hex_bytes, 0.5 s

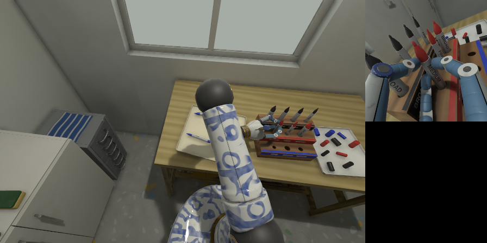R 426 609 447, 97 4 25, 10 85 -52, 22, tips 0 -18 146, 16 9 146, -18 10 146. Base. Camera 750, 0 79 61, 100 0 0

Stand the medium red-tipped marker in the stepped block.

80B7E57FF800800800D7B8007C881784F8478277E280380A800800800
